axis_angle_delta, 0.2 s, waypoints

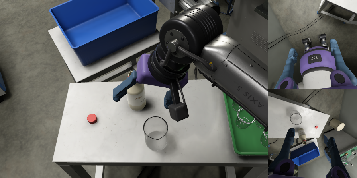R 433 -470 295, 27 29 -92, 45 81 38, 100. L 375 -37 361, 0 0 -100, 0 -100 0, 100. Camera 171 -345 747, 53 -22 -82, -50 -86 -9

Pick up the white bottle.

right position: 4.1 -4.4 -4.7; rotation: 0.62 -0.12 -0.77 26.2
left position: 0.0 0.0 0.0; rotation: 0.94 0.33 0.13 0.1
